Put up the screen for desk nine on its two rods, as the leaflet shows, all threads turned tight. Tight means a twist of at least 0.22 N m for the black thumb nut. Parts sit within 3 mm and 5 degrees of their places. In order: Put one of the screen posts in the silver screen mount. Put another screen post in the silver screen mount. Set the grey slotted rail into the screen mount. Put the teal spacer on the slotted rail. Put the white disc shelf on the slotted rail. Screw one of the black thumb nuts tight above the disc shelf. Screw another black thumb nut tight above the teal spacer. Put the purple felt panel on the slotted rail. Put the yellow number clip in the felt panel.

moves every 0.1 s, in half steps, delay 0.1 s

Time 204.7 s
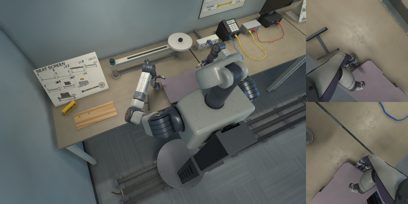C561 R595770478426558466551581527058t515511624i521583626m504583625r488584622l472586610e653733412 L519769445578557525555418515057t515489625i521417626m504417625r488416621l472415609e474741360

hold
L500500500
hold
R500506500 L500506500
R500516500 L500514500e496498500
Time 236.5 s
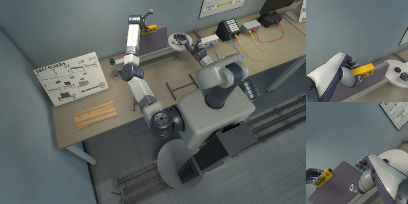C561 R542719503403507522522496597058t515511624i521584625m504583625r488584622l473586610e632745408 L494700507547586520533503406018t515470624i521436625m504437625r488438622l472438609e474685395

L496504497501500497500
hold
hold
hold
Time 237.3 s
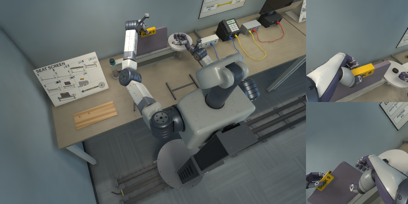C561 R542719503403507522522496597058t515511624i521584625m504583625r488584622l473586610e632745408 L492705505555580523533504406018t515470624i521436625m504437625r488438622l472438609e470691393

L494512496
L491504495
L491502495
L491504495
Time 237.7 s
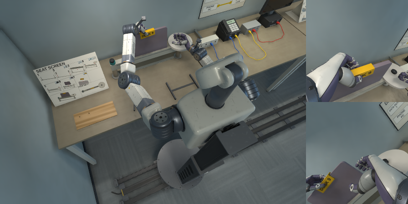C561 R542719503403507522522496597058t515511624i521584625m504583625r488584622l473586610e632745408 L491707505559577524533504406018t515470624i521436625m504437625r488438622l472438609e469695391

L492502497499500503500
L496502500496500506500
L498502501497500508500
L501504502497498508500
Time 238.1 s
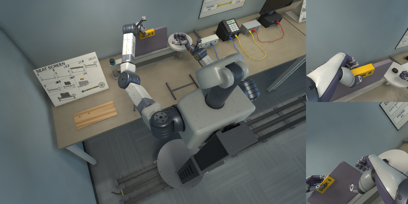C561 R542719503403507522522496597058t515511624i521584625m504583625r488584622l473586610e632745408 L490707505557579523533503406018t515470624i521436625m504437625r488438621l472439609e469695391

L505502502498498505500
L509502505497500504500
hold
L503504501
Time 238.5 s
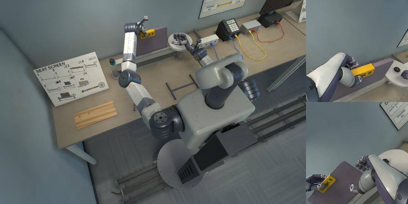C561 R542719503403507522522496597058t515511624i521584625m504583625r488584622l473586610e632745408 L491708505554581522534503406018t515470624i521436625m504437625r488438621l472439609e470693392

hold
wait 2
Lt499486496i500508498m500503499r500503499
Lt499500500i500501500m500501500r500501500l499500500
Lt500502500i500498500m500498500r500498500l500498500
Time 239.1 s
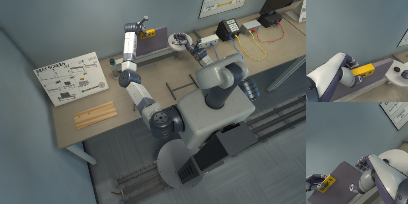C561 R542719503403507522522496597058t515511624i521584625m504583625r488584622l473586610e632745408 L491708505554581522533503406019t515470624i521436625m504437625r487438621l472439609e470693392

Lt500503500i500496500m500495500r500495500l500495500
Lt500510499i500489500m500489500r500492500l500487500
Li500489500r500490500l499487500
Lt500506500i500494500r500492500l500490500
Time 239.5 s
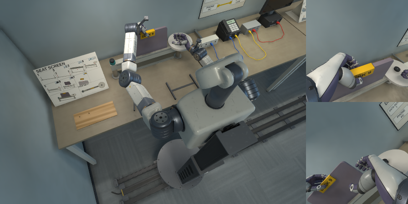C561 R542719503403507522522496597058t515511624i521584625m504583625r488584622l473586610e632745408 L491708505554581522533503406034t515478624i521428625m504429625r487432621l472430609e470694392

Li500499500l501496500
R503500496 L499496498t500505500i500496500m500495500r500493500l501494500
R508500489 L496490500
R517498476 L489476496t500504500
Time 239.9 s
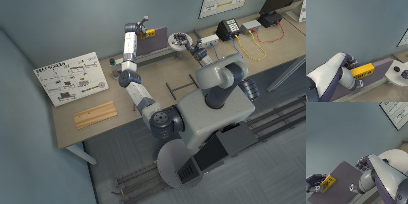C561 R542719503403507522522496597058t515511624i521584625m504583625r488584622l473586610e632745408 L491708505554581522533503406045t515483624i521423625m504423625r487423622l472421609e470694392

R526496458 L485460492e485476496
R536494441 L482450482
R547492426 L483446466
R551492422 L492452442
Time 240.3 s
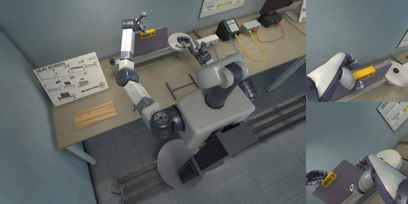C561 R549718493403507523522496597058t515511624i521584625m504583625r488584622l473586610e638748401 L488699502554581522533503406050t515486624i521421625m504421625r487420621l473419609e467690391

R548494425 L505464418
R539494439 L512478401
R528496453 L517486394
R517498472 L518494405e450526442
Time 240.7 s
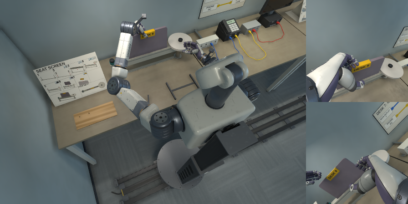C561 R559717478403507523522496597058t515511624i521584625m504583625r488584622l473586610e648750388 L489692484554581523534504406050t515486624i521421625m504421625r487420621l473418609e455694381

R508500489 L517496425
R502500499 L512498456
L506500484
L501502497
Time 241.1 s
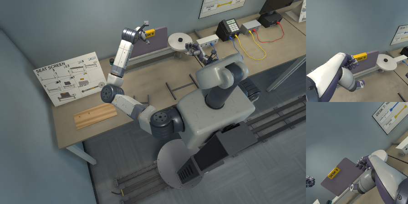C561 R560716475403507522522496597058t515511624i521584625m504583625r488584622l473586610e651750384 L492691470554581522534503406050t515486624i521421625m504421625r487420621l473418609e447698372

hold
hold
hold
hold
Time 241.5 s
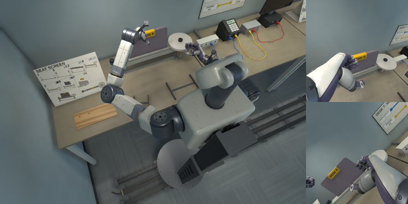C561 R560716475403507522522496597058t515511624i521584625m504583625r488584622l473586610e651749384 L492691470554581522533503406050t515486624i521421625m504421625r487420621l473418609e447699372

hold
hold
hold
hold
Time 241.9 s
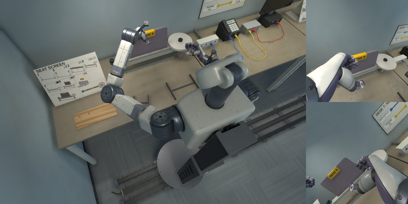C561 R560716476403507522522496597058t515511624i521584625m504583625r488584622l473586610e651749384 L492691470554581522533503406050t515486624i521421625m504421625r487420621l473418609e447699372

done
